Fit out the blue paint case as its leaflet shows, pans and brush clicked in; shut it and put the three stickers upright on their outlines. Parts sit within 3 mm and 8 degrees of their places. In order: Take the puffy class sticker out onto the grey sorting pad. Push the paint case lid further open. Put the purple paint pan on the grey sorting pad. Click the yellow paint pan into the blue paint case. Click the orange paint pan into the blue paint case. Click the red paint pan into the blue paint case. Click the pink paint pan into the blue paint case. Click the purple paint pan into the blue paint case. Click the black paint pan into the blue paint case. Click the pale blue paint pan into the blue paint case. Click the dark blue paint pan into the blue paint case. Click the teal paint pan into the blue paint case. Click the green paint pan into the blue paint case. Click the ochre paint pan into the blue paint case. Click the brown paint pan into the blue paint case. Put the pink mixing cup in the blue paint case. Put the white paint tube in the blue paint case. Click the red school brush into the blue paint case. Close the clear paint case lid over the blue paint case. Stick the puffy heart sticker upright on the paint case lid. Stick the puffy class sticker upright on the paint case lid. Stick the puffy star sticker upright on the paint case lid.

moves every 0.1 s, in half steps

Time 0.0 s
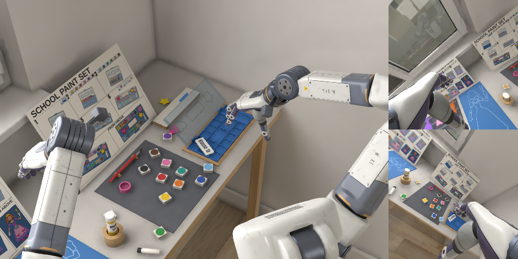C544 R530759516500600500415500553096t515488623i521606624m504606625r487607622l472604602e608684453 L417731446500600500585500447096t515512623i521394624m504394625r487393622l472396602e431717357

hold
R500496500 L500496500
R500484500e500484500 L500484500e500484500
R500468500e500468500 L500468500e500468500
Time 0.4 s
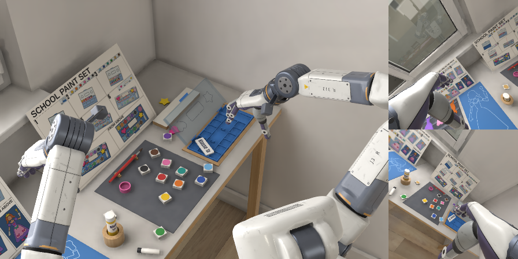C544 R530757516500600500415500553096t515488623i521606624m504606625r487607622l472604602e608683453 L417729446500600500585500447096t515512623i521394624m504394625r487393622l472396602e431716357

R500456500e500458500 L502456500e500456500
R500448500e502456498 L502448500e502454502
R500448500e502454498 L500448500e502452502
R500452500e500454498 L498452500e502454502
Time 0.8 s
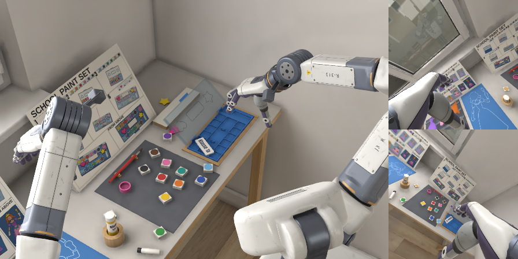C544 R530746516500600500415500553096t515488623i521606624m504606625r487607622l472604602e608673453 L417718446500600500585500447096t515512623i521394624m504394625r487393622l472396602e432706358

R500458500e500458500 L500458500e500458500
R500458500e500458500 L500458500e500458500
R500458500e500458500 L500460500e500458500
R500460500e500458500 L500460500e500458500
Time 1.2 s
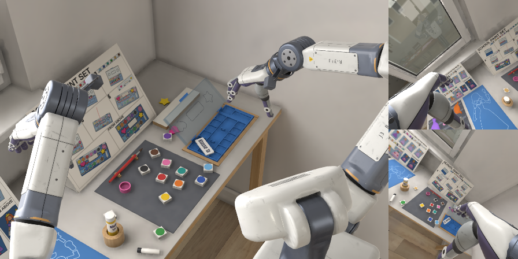C544 R530737516500600500415500553096t515488623i521606624m504606625r487607622l472604602e608664453 L417709446500600500585500447096t515512623i521394624m504394625r487393622l472396602e432697358

R500462500e500460500 L500462500e500460500
R500464500e500460502 L500464500e498462498
R500474500e499462504 L500474500e495468497
R500490500
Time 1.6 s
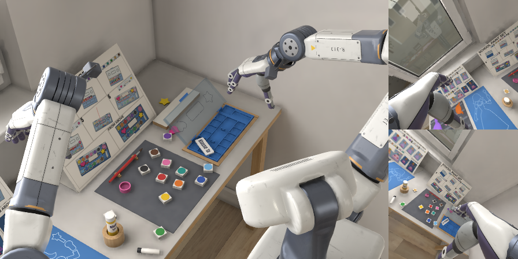C544 R530731516500600500415500553096t515488623i521606624m504606625r487607622l472604602e608655453 L417703446500600500585500447096t515512623i521394624m504394625r487393622l472396602e431689357

hold
hold
hold
hold
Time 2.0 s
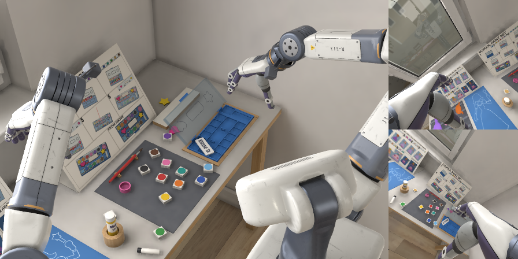C544 R530731516500600500415500553096t515488623i521606624m504606625r487607622l472604602e608655454 L417703446500600500585500447096t515512623i521394624m504394625r487393622l472396602e431689357

hold
L500498500 B500494504
B500483512
B500471521
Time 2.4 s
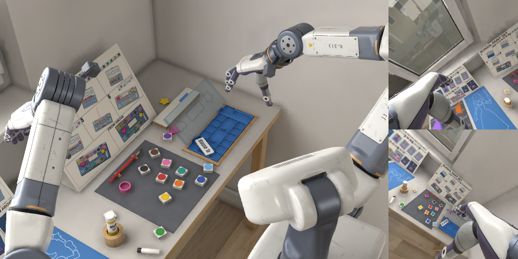C544 R528730519500600500414500551096t515488623i521606624m504606625r487607622l472604602e608655457 L417703446500600500586500449096t515512623i521394624m504394625r487393622l472396602e433689358

B500460529
B498451535
B496444540
B495438544
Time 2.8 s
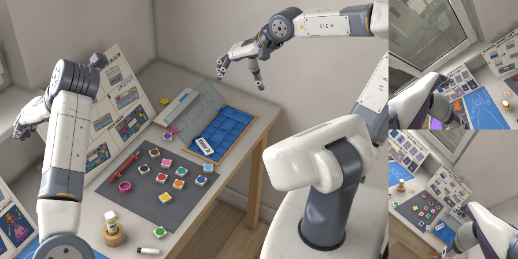C544 R523731535500600500409500541096t515488623i521606624m504606625r487607622l472604602e609655480 L421703450500600500591500459096t515512623i521394624m504394625r487393622l472396602e445689363

B493437545
B491437545
B489440544
B487444541
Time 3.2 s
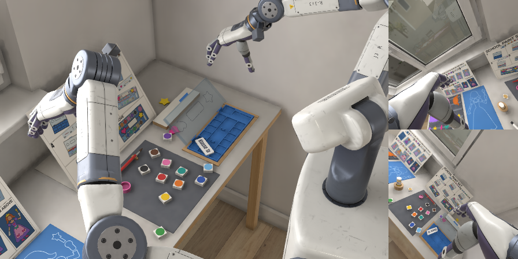C544 R518731552500600500404500529096t515488623i521606624m504606625r487607622l472604602e610655509 L428703455500600500596500472096t515512623i521394624m504394625r487393622l472396602e463689371

B488452536
B489460530
B490471523
B494482514
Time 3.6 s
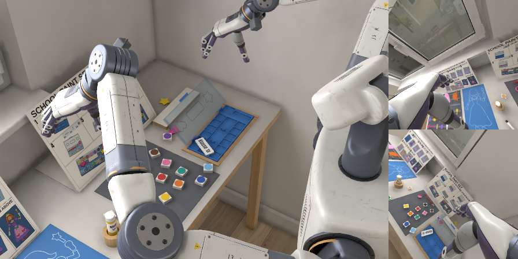C544 R515731561500600500402500520096t515488623i521606624m504606625r487607622l472604602e610655528 L434703456500600500598500480096t515512623i521394624m504394625r487393622l472396602e477689377

hold
hold
hold
hold
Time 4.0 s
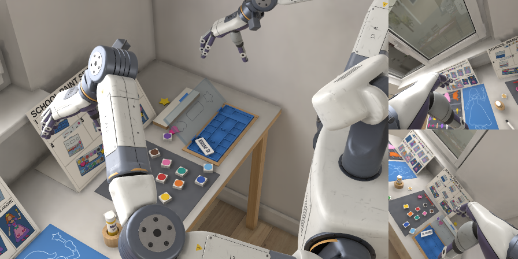C544 R514731560500600500402500520096t515488623i521606624m504606625r487607622l472604602e610655530 L433703455500600500598500480096t515512623i521394624m504394625r487393622l472396602e478689377

hold
hold
R498500500 B500500500
R493500495500498502500
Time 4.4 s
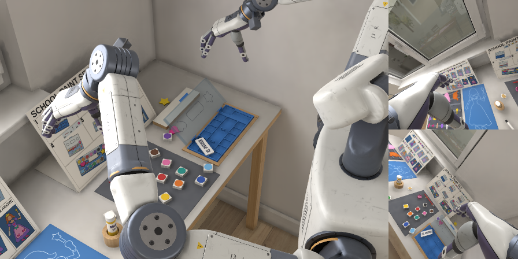C544 R514731561500600500402500520096t515488623i521606624m504606625r487607622l472604602e610655529 L433703456500600500598500480096t515512623i521394624m504394625r487393622l472396602e478689377

R481504490499494506500
R470506484498490511500e492512520
R459510480497486515500e487514525
R448510477496482519500e484522532
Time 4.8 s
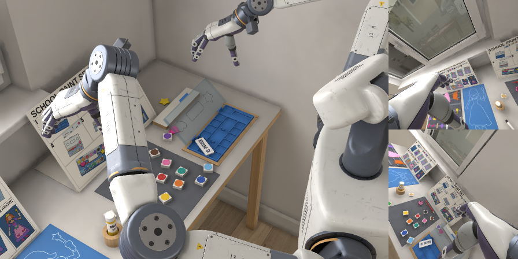C544 R506732557491600498401491512096t515488623i521606624m504606625r487607622l472604602e608657533 L433702456500600500598500480096t515512623i521394624m504394625r487393622l472396602e478688377

R438510470495482524500e482532541
R429508466496482529500e481538545
R424508463497482533500e479546552
R425506465497486535500e477554554
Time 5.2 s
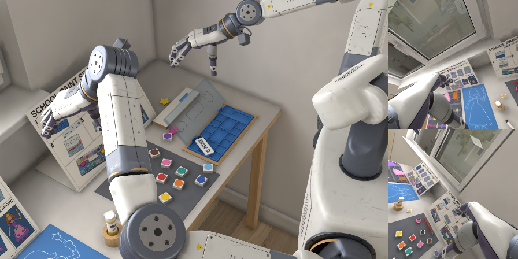C544 R490734550471595493404471499096t515488623i521606624m504606625r487607622l472604602e604665543 L433702456500600500598500480096t515512623i521394624m504394625r487393622l472396602e478689377

R423504468496492538500e473562555
R425504473496498540500e475572557
R431506482498504537500e475582555
R437510493497512535500e477592552
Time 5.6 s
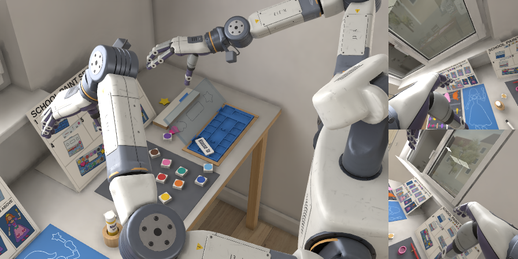C544 R474734545446584492416446500096t515488623i521606624m504606625r487607622l472604602e598679554 L433703456500600500598500480096t515512623i521394624m504394625r487393622l472396602e478688377

R446518506498520529500e480600547
R456530516498526521500e478608542
R470546523498530509500e485614534
R486564528498534498500e487622525
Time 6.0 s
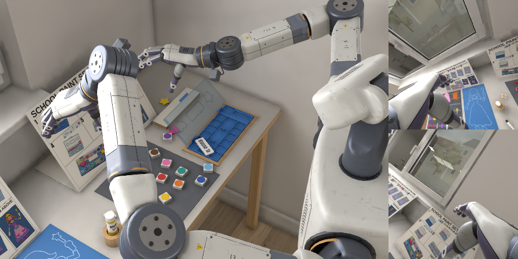C544 R465742549436577502425437517096t515488623i521606624m504606625r487607622l472604602e594701563 L433703456500600500598500480096t515512623i521394624m504394625r487393622l472396602e478689377

R500584529497536486500e489622517
R516596525497532476500e495622505 Le500500500
R532602524497526466500e501624494
R535586521500516463500e505614487
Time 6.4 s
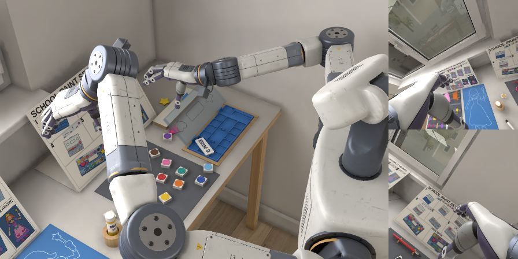C544 R470762555454588512419453535096t515488623i521606624m504606625r487607622l472604602e592727564 L433703456500600500598500480096t515512623i521394624m504394625r487393622l472396602e478689377

R539574526502508463500e506600480
R537556531505502466500e509588477
R537546529506496470500e507580474
R539542528504490471500e506574472
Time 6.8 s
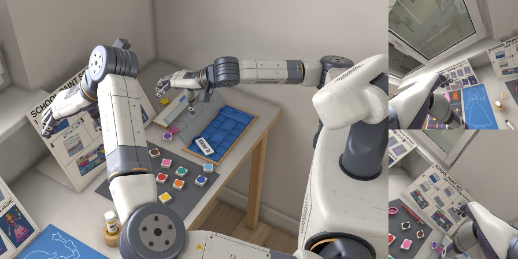C544 R479775561476596514410472534096t515488623i521606624m504606625r487607622l472604602e594747559 L433703456500600500598500480096t515512623i521394624m504394625r487393622l472396602e478689377

R542540524500486473500e508566470
R545540517499482476500e507562468
R543538511497480478500e507558468
R543538509496480480500e505552468
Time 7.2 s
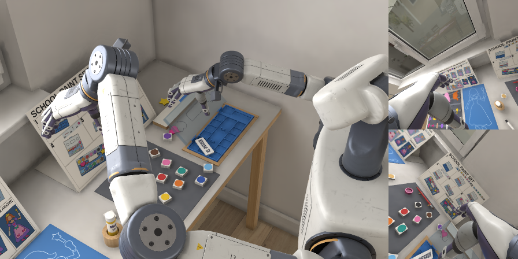C544 R489783564491599510403489522096t515488623i521606624m504606625r487607622l472604602e596761552 L433703456500600500598500480096t515512623i521394624m504394625r487393622l472396602e478689377

R542536505495478485500e507546468
R541534501493478487500e507542468
R538530498494480489500e506538470
R534526497494480493500e505532474
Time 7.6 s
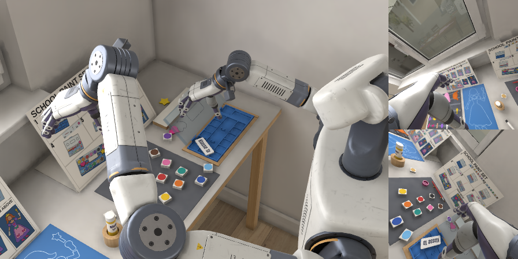C544 R498790564498600504400498507096t515488623i521606624m504606625r487607622l472604602e597770545 L433703456500600500598500480096t515512623i521394624m504394625r487393622l472396602e478689377

R528522496495482495500e505526476
R524518497495486497500e504520479
R520514496496488499500e502516483
R514512497496490499500e502512489
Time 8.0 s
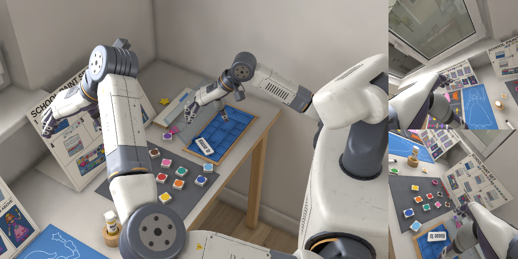C544 R503794563499600501400499496096t515488623i521606624m504606625r487607622l472604602e598775541 L433703456500600500598500480096t515512623i521394624m504394625r487393622l472396602e478688377

R508508498e501506494
R504502499e500502498
hold
R500500500
hold
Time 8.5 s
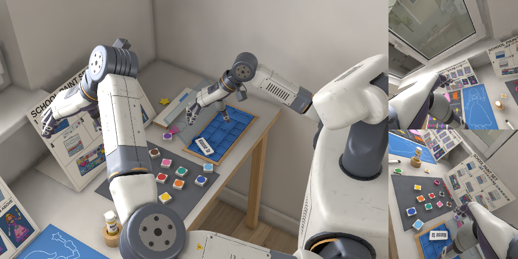C544 R504795563500600500400500495096t515488623i521606624m504606625r487607622l472604602e599776540 L433703456500600500598500480096t515512623i521394624m504394625r487393622l472396602e478689377

hold
Rm500498500
Ri498500500m500481499r500489501l500498501
Ri496500500m500456485r500458494l502476507
Ri495500500m502446462r502437467l506446496
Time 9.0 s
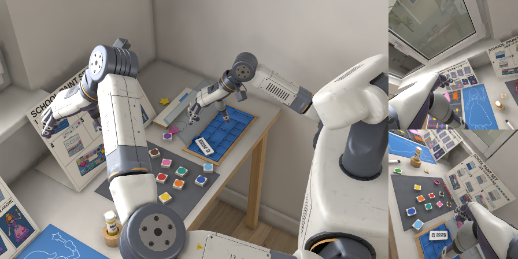C544 R504795563500600500400500495085t515488623i518605624m504571616r487575619l473588608e599776540 L433703456500600500598500480096t515512623i521394624m504394625r487393622l472396602e478689377

Rm502460457r503451448l507440468
Ri498500500m502484470l505463455
Rl501490466
Rm500499494l500500486
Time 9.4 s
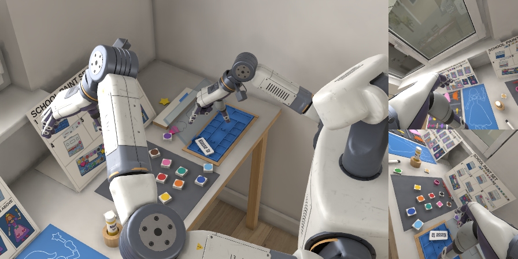C544 R504795563500600500400500495072t515488623i515605624m506544578r490540571l479538564e599776540 L433703456500600500598500480096t515512623i521394624m504394625r487393622l472396602e478689377

Rt500501500i500499500m500500496r500501495l500501494
R500508500500494500500t500512501i500489501m500500497
R500522500500486500500t500515501i500487501
R500540500500478500500t500513499i500485495r500500499
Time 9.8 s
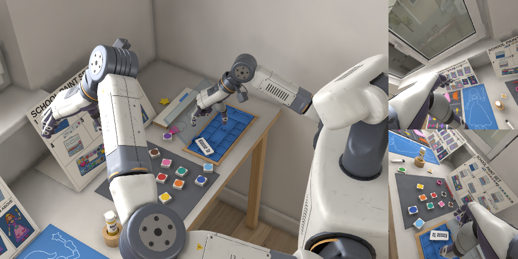C544 R504798563500600500401500488052t515501624i515593625m506544574r490541566l479539560e599776540 L433703456500600500598500480096t515512623i521394624m504394625r487393622l472396602e478689377

R500558500500472500500t500511493i500486487
R500570500500468500500t501513484i501487484
R500574500500466500500t501510485i501491489
R500574500500468500500t499503492i500497495
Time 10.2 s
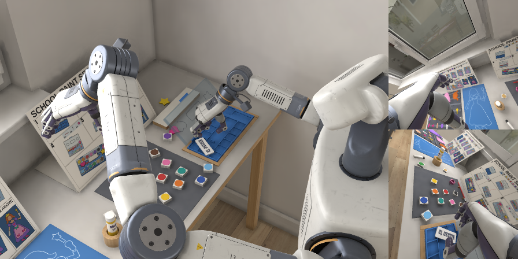C544 R504813563500600500406500465029t516515609i516576608m506544574r490540566l479539560e598777539 L433703456500600500598500480096t515512623i521394624m504394625r487393622l472396602e478689377

R500570500500470500500t499500498i499502500
R500564500500476500500t500506498i500496498m500500498r500500499l500500499
R500552500500484500500t500503498i500499500m500499500r500499500l501500500
R500532500t500504499i501494498m500500499r500500499l500500499
